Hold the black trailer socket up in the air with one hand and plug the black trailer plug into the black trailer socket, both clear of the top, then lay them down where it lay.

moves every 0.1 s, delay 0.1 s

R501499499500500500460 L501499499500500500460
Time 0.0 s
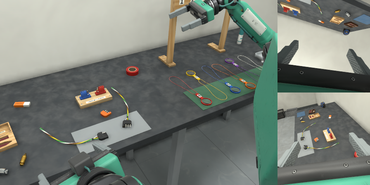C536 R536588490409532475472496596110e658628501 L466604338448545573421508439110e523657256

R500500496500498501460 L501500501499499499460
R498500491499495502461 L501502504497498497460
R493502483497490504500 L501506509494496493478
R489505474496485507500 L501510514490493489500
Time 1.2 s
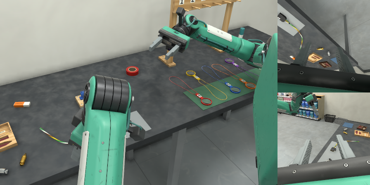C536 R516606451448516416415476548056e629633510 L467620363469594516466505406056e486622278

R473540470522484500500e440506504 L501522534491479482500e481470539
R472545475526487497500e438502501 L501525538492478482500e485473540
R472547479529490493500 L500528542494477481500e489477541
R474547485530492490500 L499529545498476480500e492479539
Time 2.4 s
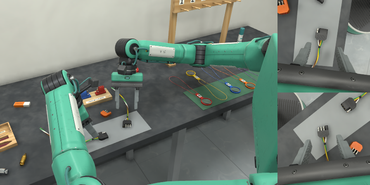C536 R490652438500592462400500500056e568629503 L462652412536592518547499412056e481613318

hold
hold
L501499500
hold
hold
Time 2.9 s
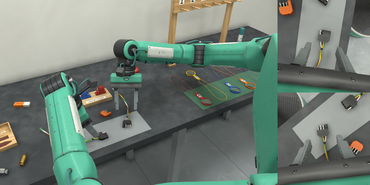C536 R490652438500593462400500500056e568629502 L462652412536591519547500412056e481614318

R501498498
R501498497 L501498498
hold
hold
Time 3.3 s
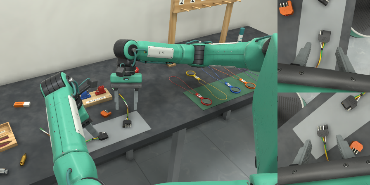C536 R490652438500593462400500500056e568629502 L462652412536591519547500412056e481614317

R501500499 L502500500
R501506497 L505505501
R502513495 L508511503
R502521493501501499500 L511519505500501500500
R502526491 L513523506
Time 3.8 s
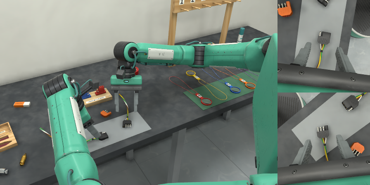C536 R491657437500593463400500500056e569631502 L465657414536591519547500412056e482616318

R501522492500501500500 L511521505
R501515495 L507515502
R501508497 L504509500
R501505498 L501504499
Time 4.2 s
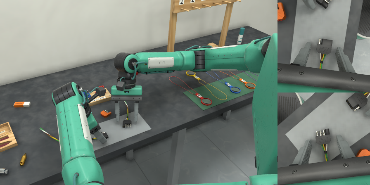C536 R491664434500593462400500501056e570634500 L468663415536591519546500411056e483620319

L501503499
hold
hold
R500499500 L499502498
R500499500500499500460 L498501497500500499460
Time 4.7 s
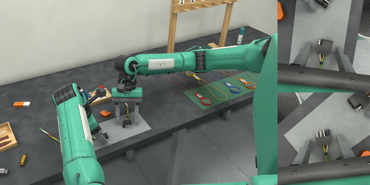C536 R491665434500593462400500501056e570634500 L468663415536591519546500411056e483620319

R500498499500499500460 L497500497500500499460
R500499498500500500460 L498500497500500500460
R501499498501500501490 L500500498500500501468
R501498499501500501490
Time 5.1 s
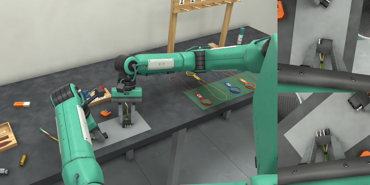C536 R491665434500593463400500500032e570634500 L467663415537591519546500411032e483620319

R501495499500500500490 L500497498
R500490499 L500494498
R499484499500502500500 L501487499500499500500
R496479499500506500500 L501481499500497500500
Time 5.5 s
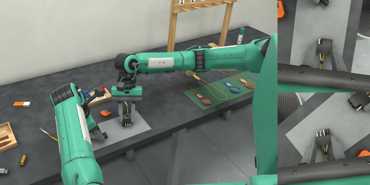C536 R491662434500593463400500501032e569633501 L467661415536591519547500412032e482619318

R492476499500511500500 L501478499500493500500
R489477498500515500500 L501478499500489500500
R486478498500518500500 L501479499500485500500
R484480499500520500500 L501480499500482500500
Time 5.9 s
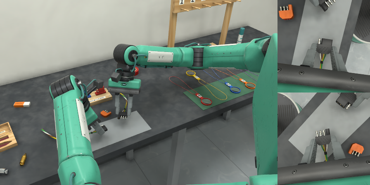C536 R486652434492593463402500522032e566630500 L467652415533591524559500420032e481616315

R483482498500521500500 L501481499501481500500
R484483497500519501500 L501482499501481500500
R486485494501515501500 L501484499500482499500
R488489491501510500500 L501486498500485499500
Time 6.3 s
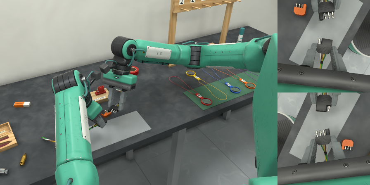C536 R479646433482593467412500547032e561628499 L467645415525591532579500439032e480615310

R490493489500506500500 L501489499500489500500
R493496489 L500493499500493500500
R496497491
R498498494
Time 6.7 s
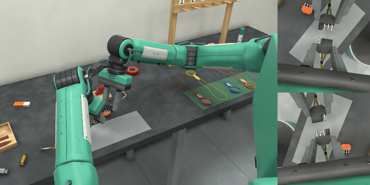C536 R476644429481593468414500551032e557628496 L467642415522591535586499448032e480614309

L501499499
hold
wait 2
R500499499
L501499498
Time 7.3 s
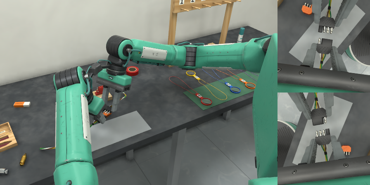C536 R475644429481593468414500551032e557628496 L467642415522591535586499448032e480614309

hold
L501499499500499501500
hold
L501499499
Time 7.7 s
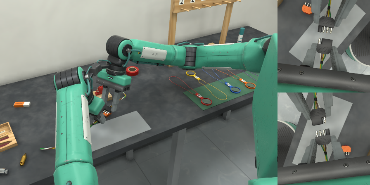C536 R475644429481593468414500551032e556628495 L467642415521591535586500449032e480614308

hold
R501499499
R501499498
R500500497500499500500
R499500495
R498500494499499501500
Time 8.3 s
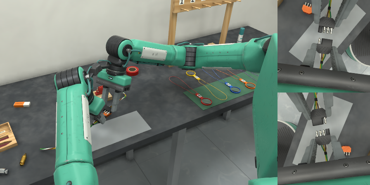C536 R475644428481593468414500551032e556628495 L467642415521591535586500449032e480614308

R498500493
R498499493 L501499500
R498499494 L502499500501500500500
R498499495 L502499501
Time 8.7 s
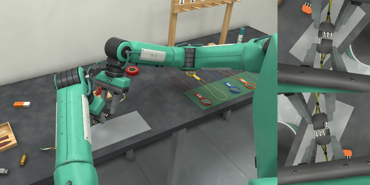C536 R474644425480592467413500550032e555628494 L467642415521591535586500449032e480614308

R499499496
hold
R500499497499499501500 L503499501501501499500
hold
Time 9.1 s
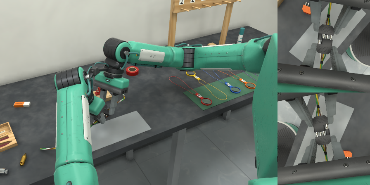C536 R473644425481592467413500550032e554628493 L467643415521591535586500449032e480614308

hold
hold
R499499496e497504495 L503499502
R499499495 L503499503
R498499493 L504499504
